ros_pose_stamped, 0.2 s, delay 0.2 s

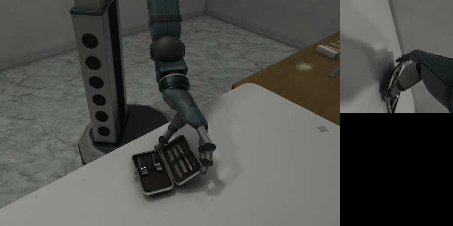R 272 -703 21, -23 -52 -82, 73 -65 20, 96, tips 8 -10 123, 24 107 124, 1 122 115. Camera 276 -1112 451, -5 79 -61, 100 8 3
pose: {position: {x: 0.2718, y: -0.7032, z: 0.0214}, orientation: {x: 0.882, y: 0.365, z: -0.217, w: 0.203}}
gripper: {position: 0.0960}
thumb: {thumb_x: 0.0079, thumb_y: -0.0101, thumb_z: 0.1229}
index: {index_x: 0.0240, index_y: 0.1068, index_z: 0.1239}
middle: {middle_x: 0.0014, middle_y: 0.1224, middle_z: 0.1151}

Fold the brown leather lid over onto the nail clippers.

pose: {position: {x: 0.2728, y: -0.7037, z: 0.0202}, orientation: {x: 0.884, y: 0.369, z: -0.216, w: 0.192}}
thumb: {thumb_x: 0.0085, thumb_y: -0.0084, thumb_z: 0.1239}
index: {index_x: 0.0239, index_y: 0.1070, index_z: 0.1242}
middle: {middle_x: 0.0016, middle_y: 0.1204, middle_z: 0.1157}
